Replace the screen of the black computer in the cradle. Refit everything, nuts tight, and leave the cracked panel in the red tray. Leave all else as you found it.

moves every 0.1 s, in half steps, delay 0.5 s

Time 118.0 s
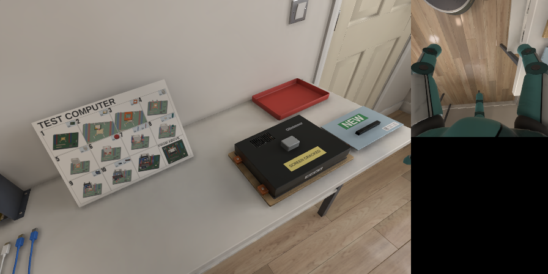C543 R633613319500600500519500598148t500416653i573542653m427542653e597535287

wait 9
R500500502
R497500512504504496500t500506500i495497500m505497500
R497500527509510489500t500512500i490494500m510494500
R495502543514516482500t500511500i490494500m510494500
R492500553520520478500t500509500i491495500m509495500
R488498558522524477500t500506500i491495500m509495500
R484496556522524479500t500505500i491495500m509495500
R482492554522526481500t500505500i491495500m509495500
R477490551522526483500t500507500i491495500m509495500
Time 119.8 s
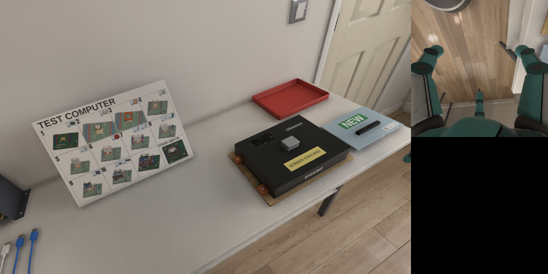C543 R633613322504600503522496597139t500422653i567539653m433539653e596536288

R473488547523528487500t500508500i490494500m510494500
R471486545523528489500t500508500i491495500m509495500
R468486542523530491500t500508500i496498500m504498500
R462484538523530493500t500508500i497498500m503498500
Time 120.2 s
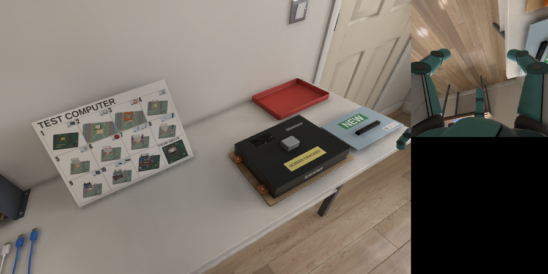C543 R631613334521597515536478591114t500433653i556532653m444532653e590539287

R457482533522532496500t500508500
R455482529522532498500t500501500i492495499m508495499
R450482524520532502500t500515497i477487494m523487494
R446482520521532504500t500503499i497498499m503498499
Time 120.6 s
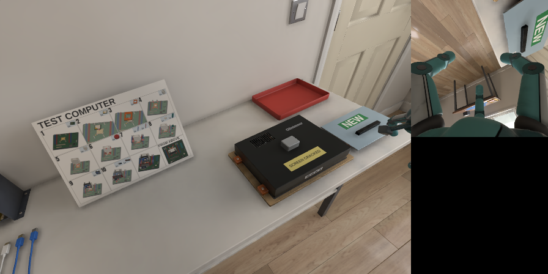C543 R626610344535591524550460577091t500442653i544526653m456526653e584542286

R441482515519534506500i507504501m493504501
R439484511517534510500t500495501
R434484505515532512500i507504501m493504501
R430484500514532515500
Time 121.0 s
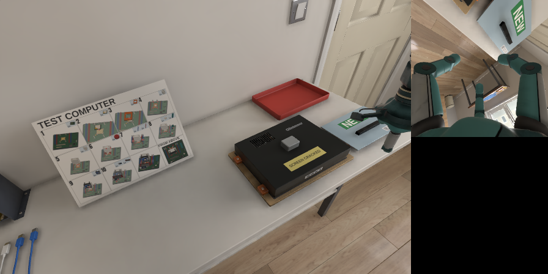C543 R618606352544585529564447556079t500450653i540523653m460523653e578546284

R425484494512532517500
R422484490510532519500
R420484485508532521500
R417484479507530523500
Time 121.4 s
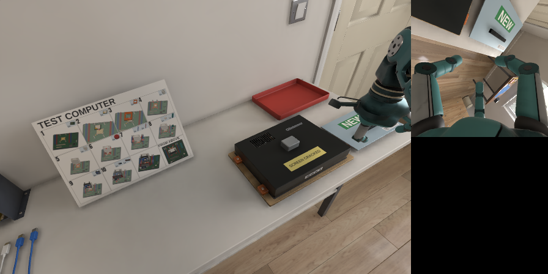C543 R606603355548583529577444532073t500454652i538522652m462522652e572549281

R415484473503530526500
R412484469501528526500
R407482464497526528500
R407482458495526529500
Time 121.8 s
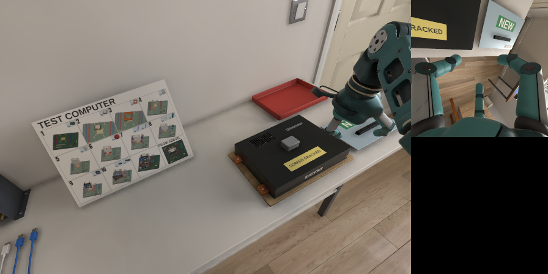C543 R590599355545586526587452507077t500453652i540523652m460523652e567551277

R408480452491524529500
R410478448489522529500
R413476443487520530500
R419476443487518528500
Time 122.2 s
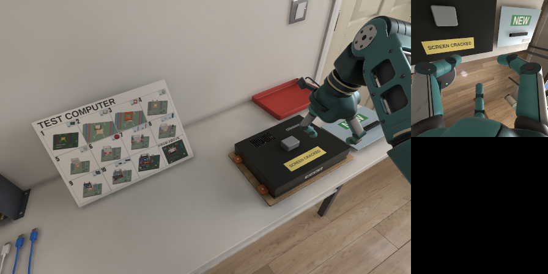C543 R572596349534592520594468486077t500453652i541523652m459523652e563554272

R434480451486514522500
R454486465490510515500
R478494482
R493498495
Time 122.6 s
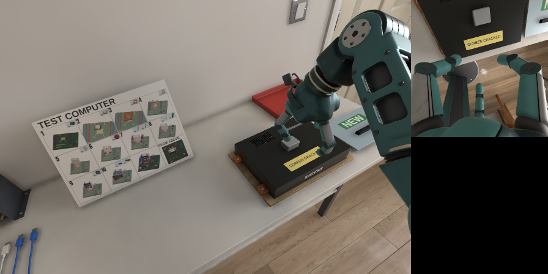C543 R552592339517598510595487471077t500453652i541523652m459523652e559556266

R500500500500500502500
hold
hold
B500500501
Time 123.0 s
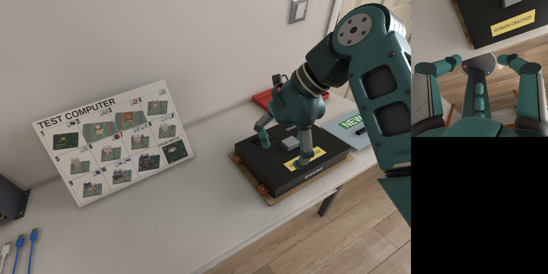C543 R538588329503600501593498462077t500453652i541523652m459523652e558557262

B500500511
B500500528
R498500500 B500500546
B500500555
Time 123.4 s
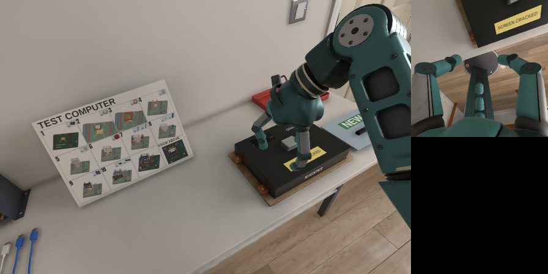C543 R536587328500600500592500461077t500453652i541523652m459523652e558557261

B500500554
B500500543
B500500524
B505500507
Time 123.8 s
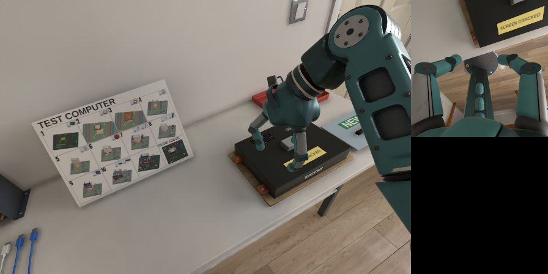C543 R533587327500600500593500464077t500453652i541523652m459523652e557557261

R504500502 B516500499
R504500504 B532500498
R501502510498500500500 B546500499
B555500499
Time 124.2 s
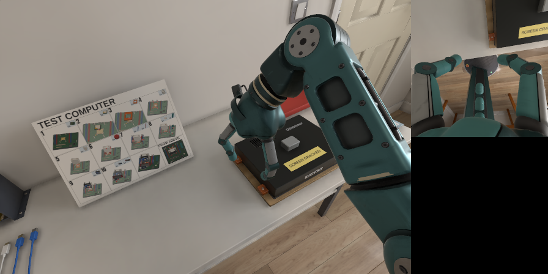C543 R517587322500600500598500478077t500453652i541523652m459523652e550557261

B558500500
B555500500
R501498494 B546500500
B533500500
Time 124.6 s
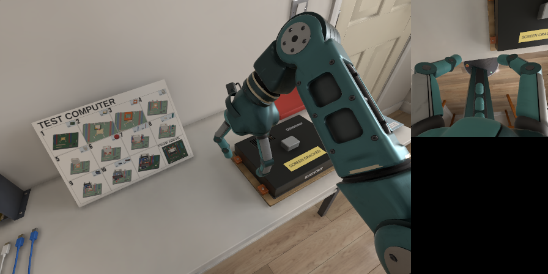C543 R516587327500600501598500480077t500453652i541523652m459523652e550557267

B517500500
B504500495
B498500481
B499500463
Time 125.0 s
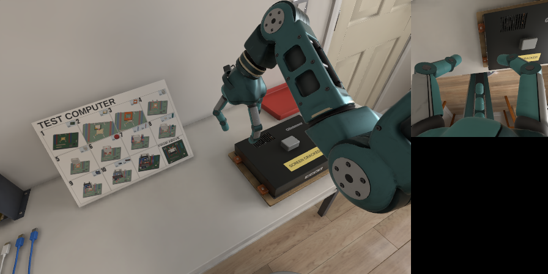C543 R516588353500600500598500479077t500453652i541523652m459523652e550557291

R502500500 B500500447
R504502506 B500500437
B500500431
R502500502 B500500431
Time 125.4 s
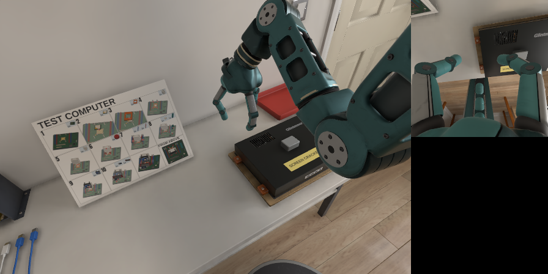C543 R516587362500600499598500479077t500453652i541523652m459523652e550557300

B500500435
R499498496 B500500444
B500500457
B500500473
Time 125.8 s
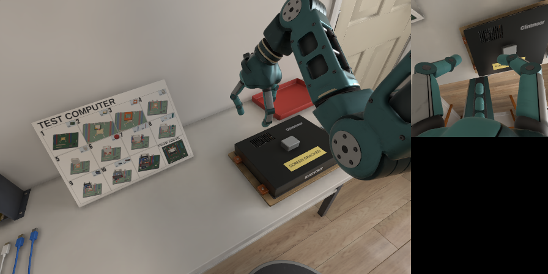C543 R530587365500600500594500466077t500453652i541523652m459523652e555557300

hold
R496500501
R496500499
hold
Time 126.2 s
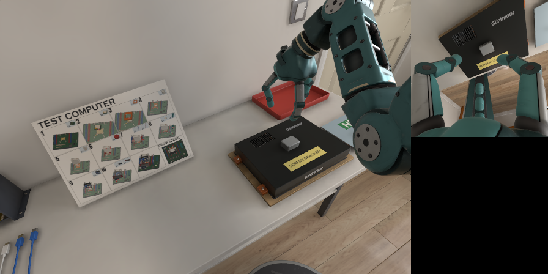C543 R551587368500600500586500449077t500453652i541523652m459523652e563557299

hold
hold
hold
E512501
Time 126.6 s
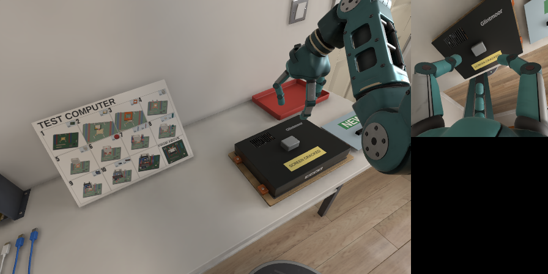C543 R557587368500600500583500445077t500453652i541523652m459523652e565557299

E539503
E571506
E595509
E599509
